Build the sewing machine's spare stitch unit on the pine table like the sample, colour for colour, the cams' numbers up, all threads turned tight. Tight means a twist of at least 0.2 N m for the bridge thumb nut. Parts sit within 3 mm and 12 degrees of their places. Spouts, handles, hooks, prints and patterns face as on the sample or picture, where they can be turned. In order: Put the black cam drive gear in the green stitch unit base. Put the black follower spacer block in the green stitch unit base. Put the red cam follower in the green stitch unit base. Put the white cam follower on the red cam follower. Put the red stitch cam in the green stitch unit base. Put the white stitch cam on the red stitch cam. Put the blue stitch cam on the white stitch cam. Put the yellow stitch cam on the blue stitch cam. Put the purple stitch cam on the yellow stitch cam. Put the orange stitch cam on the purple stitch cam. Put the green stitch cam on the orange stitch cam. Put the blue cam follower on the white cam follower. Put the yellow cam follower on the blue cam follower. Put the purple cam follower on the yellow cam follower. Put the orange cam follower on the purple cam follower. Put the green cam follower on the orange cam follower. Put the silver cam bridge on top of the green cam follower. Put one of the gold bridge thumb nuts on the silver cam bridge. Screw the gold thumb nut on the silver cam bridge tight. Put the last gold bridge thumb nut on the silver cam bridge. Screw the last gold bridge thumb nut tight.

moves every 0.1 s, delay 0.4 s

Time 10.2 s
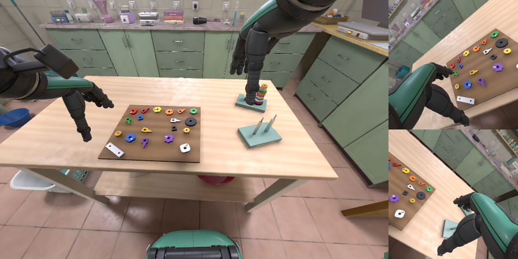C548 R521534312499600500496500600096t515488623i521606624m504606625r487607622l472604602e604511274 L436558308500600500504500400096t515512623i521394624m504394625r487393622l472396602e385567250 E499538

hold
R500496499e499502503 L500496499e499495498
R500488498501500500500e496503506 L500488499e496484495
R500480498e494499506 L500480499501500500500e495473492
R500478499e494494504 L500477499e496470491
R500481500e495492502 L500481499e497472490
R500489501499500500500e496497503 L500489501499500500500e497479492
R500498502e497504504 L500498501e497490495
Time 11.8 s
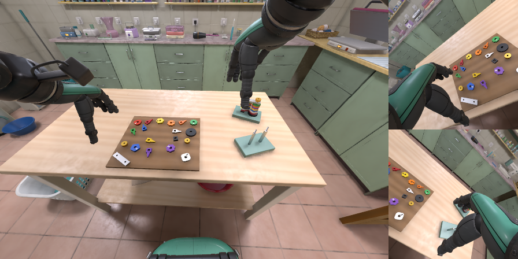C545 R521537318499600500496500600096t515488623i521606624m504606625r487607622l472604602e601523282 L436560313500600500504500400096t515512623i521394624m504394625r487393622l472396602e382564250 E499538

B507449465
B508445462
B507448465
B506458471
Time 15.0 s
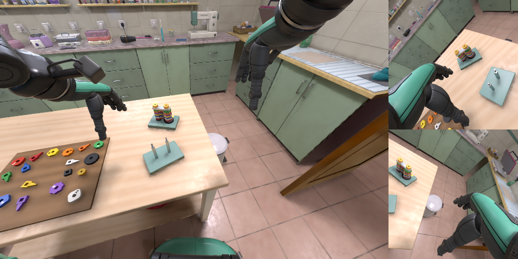C545 R528536315499600500504500600096t515488623i521606624m504606625r487607622l472604602e605523274 L443560318500600500496500400096t515512623i521394624m504394625r487393622l472396602e384564260 E503538

E618501
E589501
hold
hold
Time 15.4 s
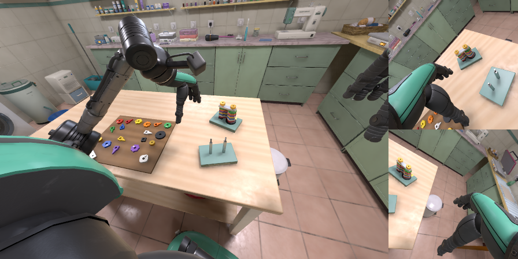C544 R569537288499600500553500585096t515488623i521606624m504606625r487607622l472604602e614523214 L496560334500600500447500415096t515512623i521394624m504394625r487393622l472396602e416564313 E534538

hold
hold
hold
hold
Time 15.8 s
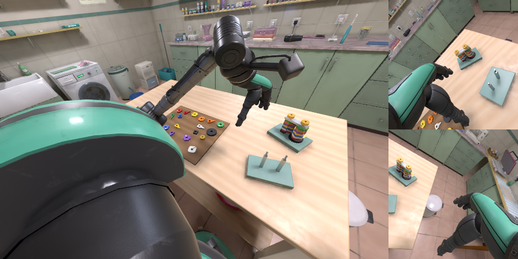C542 R586537259499600501580500560096t515488623i521606624m504606625r487607622l472604602e601524174 L534561328500600500420500440096t515512623i521394624m504394625r487393622l472396602e452565337 E555538

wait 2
Li499500500m500508500r500502501
Li497500500m500530494r500525500l501510505
Li495500500m501553474r501555484l504540505
Li495500500m502551453r502559458l507562483
Lm502530457r502538446l506552456
Lm501509475r502512463l503524456
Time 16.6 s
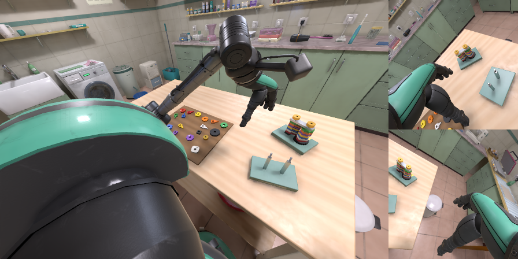C542 R586537258499600501581500558096t515488623i521606624m504606625r487607622l472604602e600524172 L536561327500600500419500442096t515512623i521394624m504396625r487393622l472396602e454565337 E556538

Ll500502474
Lr500500496l500499494
Ll501500498
Ll501500498
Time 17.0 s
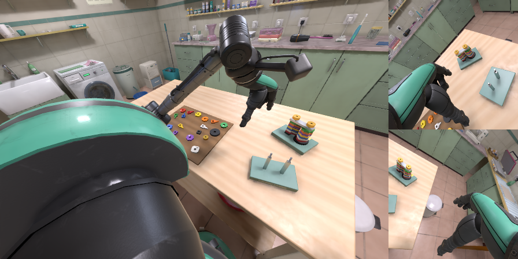C542 R586537258499600501581500558096t515488623i521606624m504606625r487607622l472604602e600524172 L536561327500600500419500442072t515512623i515395624m506455582r489459583l478459587e454565337 E556538

hold
hold
hold
hold
hold
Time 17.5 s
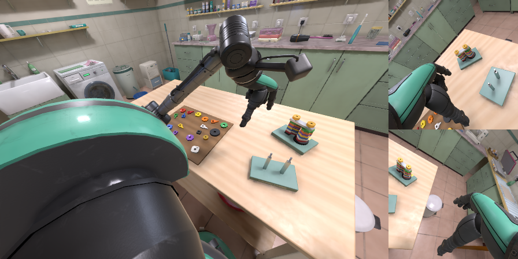C542 R586537258499600501581500558096t515488623i521606624m504606625r487607622l472604602e600524172 L536561327500600500419500442072t515512623i515395624m506456574r490460566l479461561e454565337 E556538

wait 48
L497508510499497499500t500497501i500508502e480492500
L494517520497494498500t500492502i500514502e463488497
L489523525496492497500t500489501i500516501e456491491
L485526526496490496500t500488501i500511500e463509483
L481532529495488495500t500490500i500503500e469529473
L477537532495487495500t500499500i500503500e473540464
L475540534495486494500t500491501i501513500m500500498r500500498l500499498e475540458
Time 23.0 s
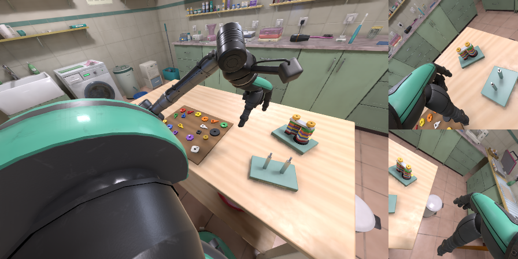C542 R586537258499600501581500558096t515488623i521606624m504606625r487607622l472604602e600524172 L535564331501600498421500438065t515509624i515402625m506456574r490460566l479461560e446562337 E556538

L474540534495485494500t500499500i500501500m501500500r500500499l500500499
L473540534496485494500t500499499m500500501r500500501
L473540534496485494500t500501499m500500501r500500501l500500501
L474540532497485494500t500501500i500499500
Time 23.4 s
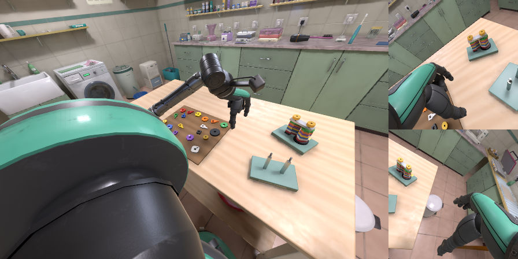C542 R586537258499600501581500558096t515488623i521606624m504606625r487607622l472604602e600524172 L527578343509599492433500426048t515497625i515412626m506456574r490460566l479461560e432572326 E556538

L476537530497486494500t500490500i501511499m500500498r500499498l500500499
L480532525498489494500t500499500i500501500m500500499r500499500l501500500
L484525520499491495500i500496500m500500501
L491516512499494497500i499493500m500500501r500500501l500500501
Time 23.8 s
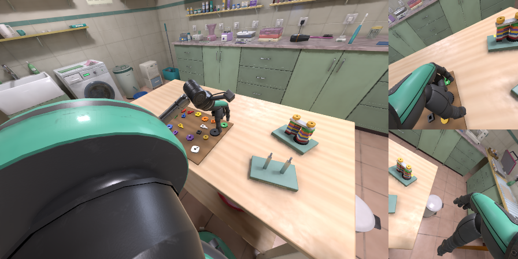C542 R586537258499600501581500558096t515488623i521606624m504606625r487607622l472604602e600524172 L516595358521597488450500413045t515495625i515414626m506456575r490460566l479461559e425585308 E556538

L497506505t500501500
hold
hold
hold
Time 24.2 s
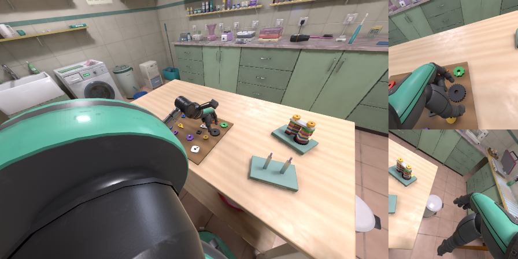C542 R586537258499600501581500558096t515488623i521606624m504606625r487607622l472604602e600524172 L507608369531594489466500406041t515492625i515416626m506456574r490459566l479461559e423590297 E556538

hold
hold
L500499500
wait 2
L504507502
L506514504
L505515503
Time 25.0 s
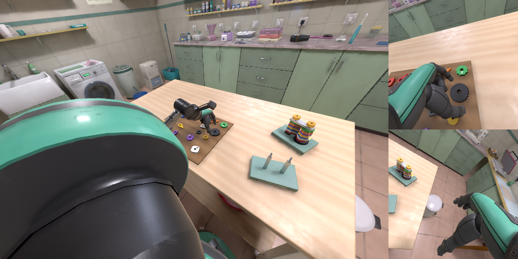C542 R586537258499600501581500558096t515488623i521606624m504606625r487607622l472604602e600524172 L506610370532594489468500405043t515493625i515413625m506456574r490459566l478461560e423591296 E556538

L503512502
L501507500
L500502500
L500500500
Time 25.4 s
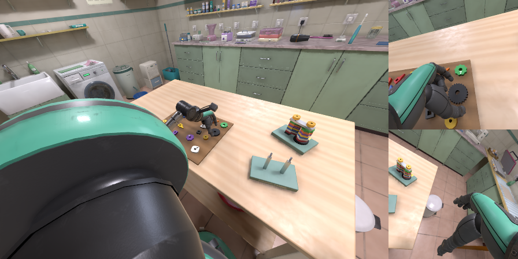C542 R586537258499600501581500558096t515488623i521606624m504606625r487607622l472604602e600524172 L508614371532594489468500405043t515493625i515413625m506456574r490459566l478461560e424591297 E556538

hold
hold
hold
L500501500
L500503500
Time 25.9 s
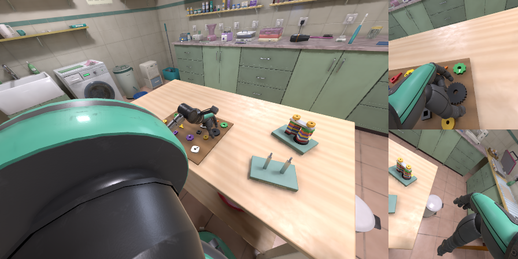C542 R586537258499600501581500558096t515488623i521606624m504606625r487607622l472604602e600524172 L509616371532594489468500405043t515493625i515413625m506456574r490459566l478461560e425592296 E556538

L500505500500499501500
L500506500
L500505499500500500500
L500500499
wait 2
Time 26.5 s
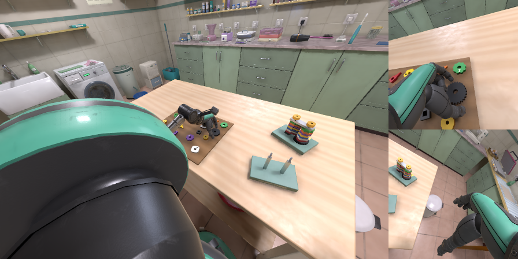C542 R586537258499600501581500558096t515488623i521606624m504606625r487607622l472604602e600524172 L509617372532594489468500405043t515493625i515413625m506456574r490459566l478461560e425592296 E556538

hold
hold
hold
hold
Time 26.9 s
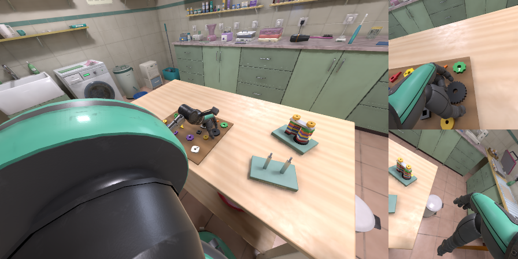C542 R586537258499600501581500558096t515488623i521606624m504606625r487607622l472604602e600524172 L509618371532594489468500405043t515493625i515413625m506456574r490459566l478461560e425592296 E556538

Lt499498500i500503500
Lt499496500i500505500
Li500505500
Lt500496500i500505500
Li500505500
Lt500497500i500505500
Lt500496500i500505500
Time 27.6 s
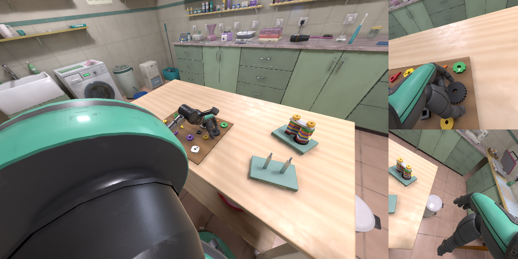C542 R586537258499600501581500558096t515488623i521606624m504606625r487607622l472604602e600524172 L509618371532594489468500405040t515492625i515417625m506456574r490459566l478461560e425592296 E556538

Li500505500
Lt500499500i501502500
Lt500495499i501505499m500500498r500500498l501500498
Lt500493499i501507499m500500497r500500497
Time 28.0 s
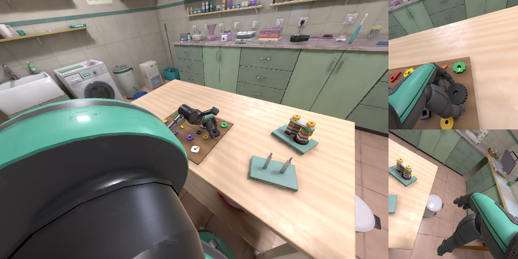C542 R586537258499600501581500558096t515488623i521606624m504606625r487607622l472604602e600524172 L509618371532594489468500405035t515490625i515423625m506456574r490459566l478461560e425592296 E556538

Lt500491499i500507499m500500497l501500497
Lt500491500i500507499m500500497r500500497
Lm500500497r500500497l501500497
Lt500492500m500500497r500500497
Lm500500497r500500497l500500498
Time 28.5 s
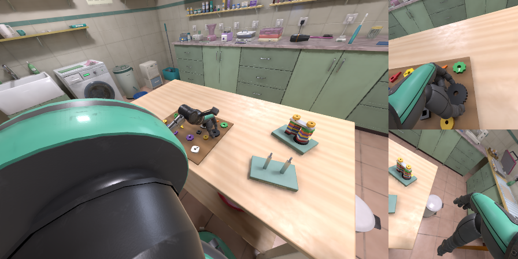C542 R586537258499600501581500558096t515488623i521606624m504606625r487607622l472604602e600524172 L509618371532594489468500405034t516490624i515424625m506456573r490459564l479461558e425592296 E556538

hold
L499500500m500500497r500499498l500499498
hold
hold
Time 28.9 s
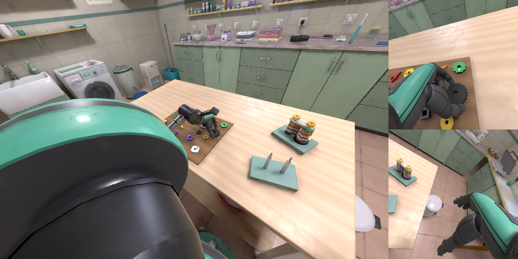C542 R586537258499600501581500558096t515488623i521606624m504606625r487607622l472604602e600524172 L509618371532594489468500405034t516489624i515424625m506456568r490460561l479461555e425592296 E556538

L500501500m500499499r499499499l500499499
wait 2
L502487498
L506473493501501500500
L517468479501504500500
L528471465500506500500
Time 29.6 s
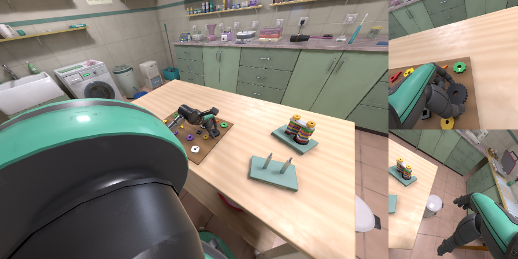C542 R586537258499600501581500558096t515488623i521606624m504606625r487607622l472604602e600524172 L508618372532594489468500405034t516489624i515424625m506456564r490458558l478459552e425592296 E556538

L534473457500507500500
L536474455500507500500
L537475455499507499500
L537474455499508499500e521497524
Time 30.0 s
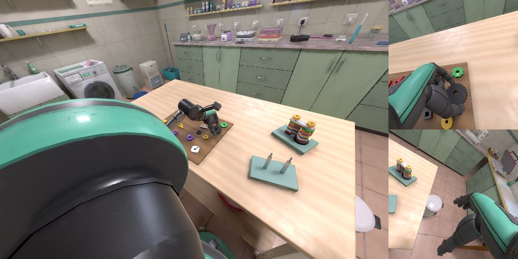C542 R586537258499600501581500558096t515488623i521606624m504606625r487607622l472604602e600524172 L512609367532594489466501406034t515489624i515424625m506455564r490458558l478459552e426591298 E556538

L537474454499508500500
L536475454500508500500
L535478454500508500500
L531484455499507500500
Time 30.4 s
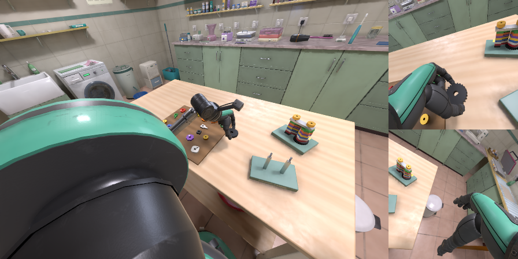C542 R586537258499600501581500558096t515488623i521606624m504606625r487607622l472604602e600524172 L527598349530594486457501410034t515489624i515424625m506455564r490458558l478459552e431592304 E556538

L523496462499506499500
L515506470499504499500
L507506483
L502502495500501500500
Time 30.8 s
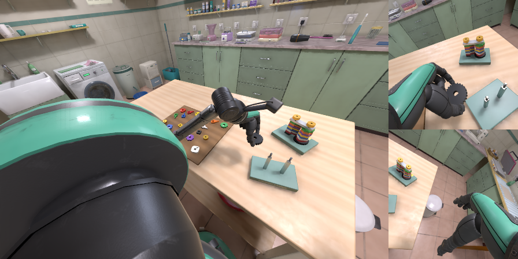C542 R586537258500600501581500558096t515488623i521606624m504606625r487607622l472604602e600524172 L543588329528594483447501415034t515489624i515424625m506455564r490458558l478459552e445590316 E556538

hold
hold
L500503500499500500500
L500506501
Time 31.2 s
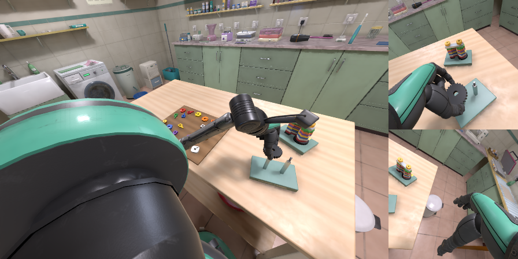C542 R586537258499600501581500558096t515488623i521606624m504606625r487607622l472604602e600524172 L551588316528594481442500418034t515489624i515424625m506455564r490458558l478459552e453592316 E556538

L500512501
L499517500
L499516499
L500514500
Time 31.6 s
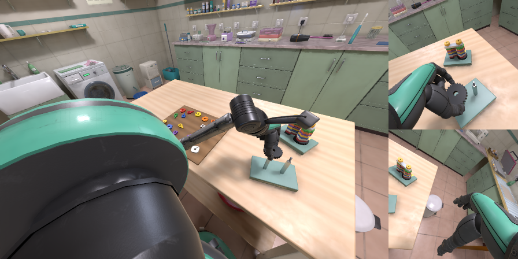C542 R586537258499600501581500558096t515488623i521606624m504606625r487607622l472604602e600524172 L551589316527594480442500419034t515489624i515424625m506455564r490458558l478459552e453592316 E556538

L500517500
L500523500
L499525500
L499525500
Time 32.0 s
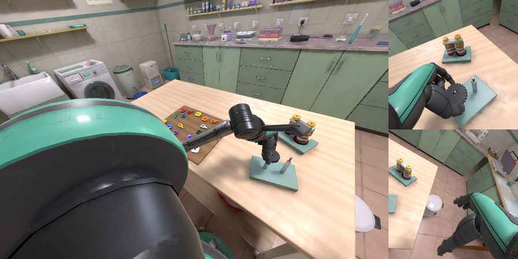C542 R586537258499600501581500558096t515488623i521606624m504606625r487607622l472604602e600524172 L551595317527594480441500419034t515489624i515424625m506455564r490458558l478459552e449593314 E556538

L499525499
L500524499
L500517500
L499509500t499495500i501506500
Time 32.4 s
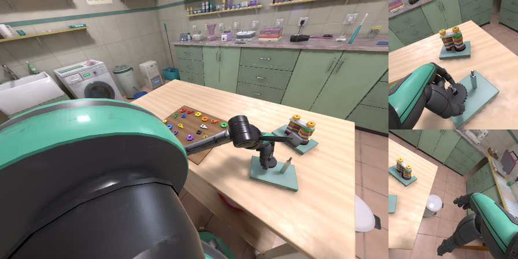C542 R586537258499600501581500558096t515488623i521606624m504606625r487607622l472604602e600524172 L551604317527594480441500419034t516489624i515424625m506455564r490458558l478459552e445594311 E556538

Lt500498500i501502500
Lt500501500i500499500
L500500500t500502500
Lt500502500i499499500
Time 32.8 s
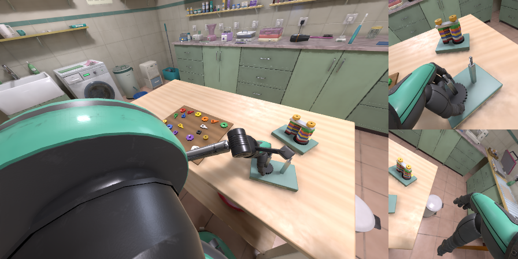C542 R586537258499600501581500558096t515488623i521606624m504606625r487607622l472604602e600524172 L551614317527594480441500419034t516488624i515424625m506455564r490458558l478459552e441595308 E556538

Lt500503500i500498500
Lt500505500i500493500m500500502r500500501l500500501
Lt499505500i500492500m500501505r500501504
Lt499504500i500495500m500500506l501503503
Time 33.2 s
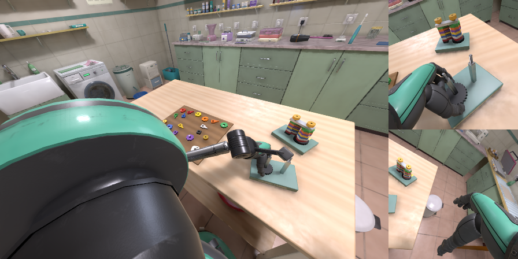C542 R586537258499600501581500558096t515488623i521606624m504606625r487607622l472604602e600524172 L550614317527594480441500419036t516489625i515422625m506455564r490458558l478459552e441595307 E556538

Lm500500506r500500504l501503504
Lm500500505r500499503l501502503
Lr500500502
Lr500500502l500500502
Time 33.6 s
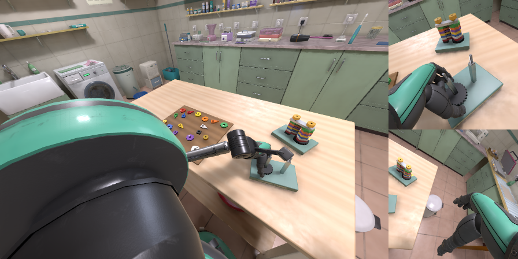C542 R586537258499600501581500558096t515488623i521606624m504606625r487607622l472604602e600524172 L551614317527594480442500419043t516493625i515416625m506456567r490459559l478459553e441595307 E556538

hold
Lt499500499r500500502
L500498500t499499499l500499501
L500487500r500501501e504497507
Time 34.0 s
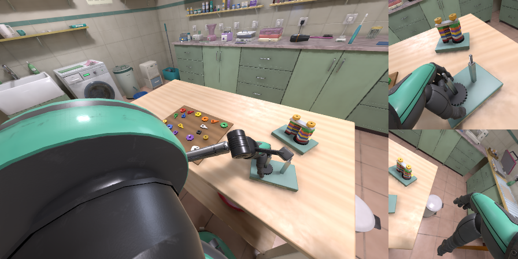C542 R586537258499600501581500558096t515488623i521606624m504606625r487607622l472604602e600524172 L551614317527594480442500419045t515495625i515414625m506456574r490459564l479462558e441595307 E556538

L500473500t500498500
L500459500t501497501l501500501
L501451500
L502448501
L502449501
L500457500
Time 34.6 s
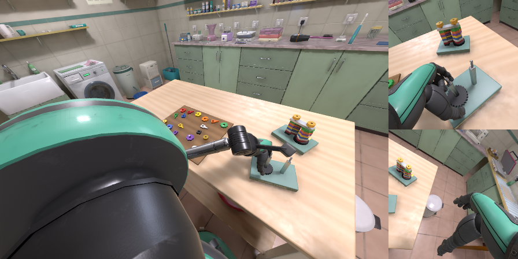C542 R586537258499600501581500558096t515488623i521606624m504606625r487607622l472604602e600524172 L551609317528594480442500419044t514494624i515414625m506456574r490460566l478461559e442594310 E556538

L498466499
L498481499
hold
L500500499
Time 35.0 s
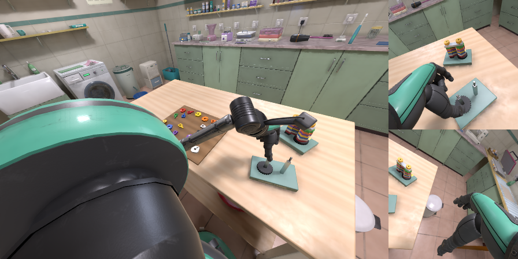C542 R586537258499600501581500558096t515488623i521606624m504606625r487607622l472604602e600524172 L551587317528594480442500419041t515492625i515414625m506456574r490460566l479461560e454592316 E556538

hold
B500500499
B498503490
B496509474
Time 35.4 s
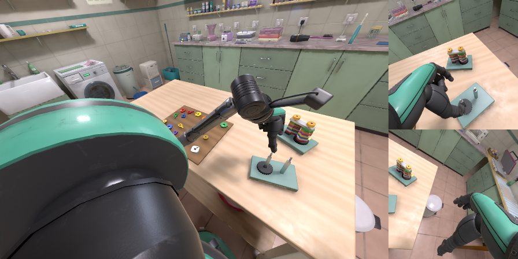C542 R586537258499600501581500558096t515488623i521606624m504606625r487607622l472604602e600524172 L551578317528594480442500419041t515492625i515414625m506456574r490460566l479461560e461590320 E556538

B493515456
B492519444
B491520438
B491519440
B492517448
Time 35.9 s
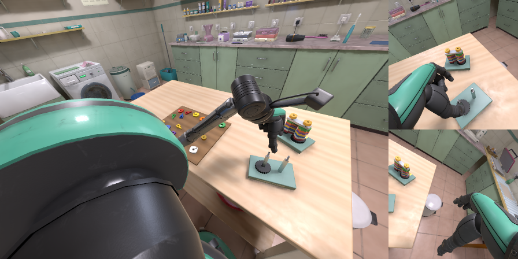C542 R586537258499600501581500558096t515488623i521606624m504606625r487607622l472604602e599524172 L550578316527594480442500419041t515492625i515414625m506456574r490460566l479461560e460590320 E556538

B494512463
B497506481
hold
hold
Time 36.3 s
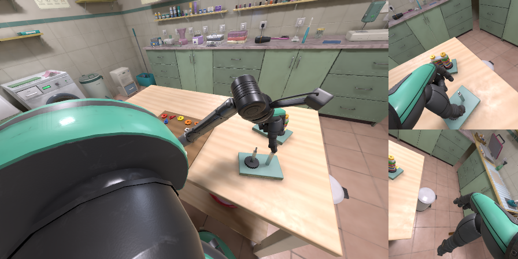C542 R586537258500600501581500558096t515488623i521606624m504606625r487607622l472604602e601524172 L551578316528594480442500419041t515492625i515414625m506456574r490460566l479461560e461590319 E556538

hold
hold
hold
L491503509500504500500t500498500i500504500
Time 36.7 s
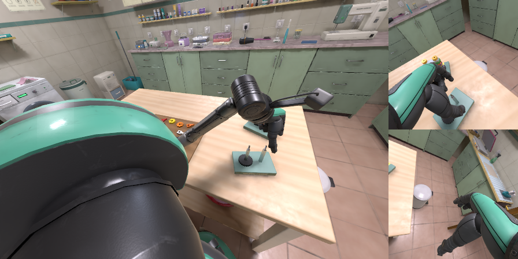C542 R586537258500600501581500558096t515488623i521606624m504606625r487607622l472604602e601524172 L551578316528594480442500419041t515492625i515414625m506456574r490460566l479461560e461590319 E556538

L482508519500508500500t500493500i500509500
L473512527500511500500t500490500i500512500
L465514531500514500500t500490500i500510500
L458515530500516500500t500492500e454503474
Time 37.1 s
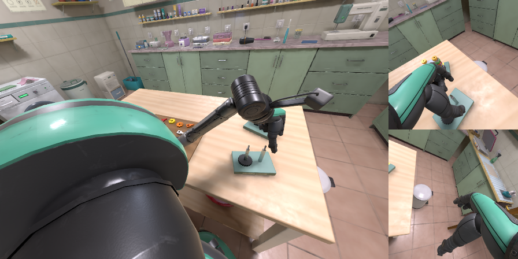C542 R586537258499600501581500558096t515488623i521606624m504606625r487607622l472604602e600524172 L551578316527594480442500419041t515492625i515414625m506456574r490460566l479461560e461590319 E556538

L453516527500516500500t500500499i501504500e461506468
L451516526500516500500t500495499i501509499m500500498r500500497l500499498e469505469
L450516526501517500500t500501500i500501500m500500501r501500500l500499500e476502475
L450516527501517500500t500495499i500503499m500501500r500500499l500500499
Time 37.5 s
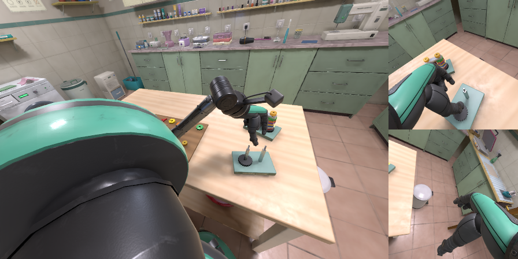C542 R586537258499600501581500558096t515488623i521606624m504606625r487607622l472604602e600524172 L539583326524594476429499429027t515483625i515426625m506456574r490460566l479461560e443590315 E556538

L450517526500517500500t500499500i499496500m500500502r500500502l500500501
L451517526500517501500
L451516526501517501500t500501501r500500501
L451516526501517501500
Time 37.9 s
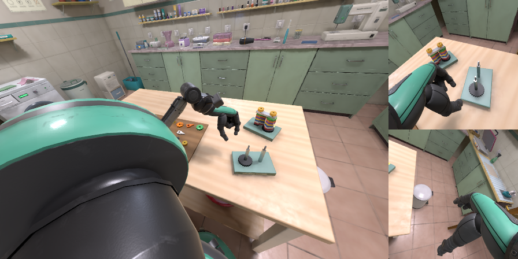C542 R586537258499600501581500558096t515488623i521606624m504606625r487607622l472604602e600524172 L518590337518594470414500449019t515478624i516432625m506456573r490460565l479461559e430592302 E556538

L451517525500517501500e487485509
L451517525500517501500e480475514
L451516525500517501500e479469516
L453515524500516500500e483469517
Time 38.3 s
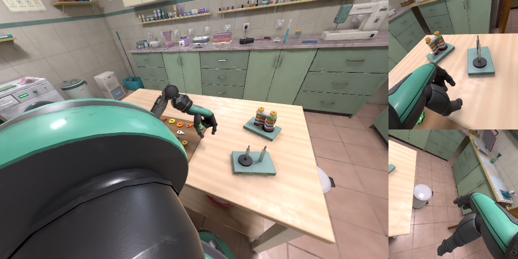C542 R586537258499600501581500558096t515488623i521606624m504606625r487607622l472604602e600524172 L497597348510594467404501471020t515477624i515429625m506456575r490460566l479461559e424590299 E556538

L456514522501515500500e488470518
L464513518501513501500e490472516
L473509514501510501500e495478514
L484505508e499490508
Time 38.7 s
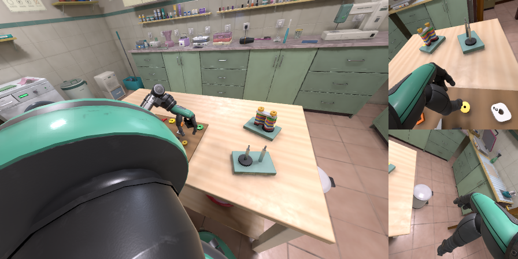C542 R586537258499600501581500558096t515488623i521606624m504606625r487607622l472604602e600524172 L475604358502594465400500496020t515478625i515429625m506456575r490460566l479461560e417581304 E556538

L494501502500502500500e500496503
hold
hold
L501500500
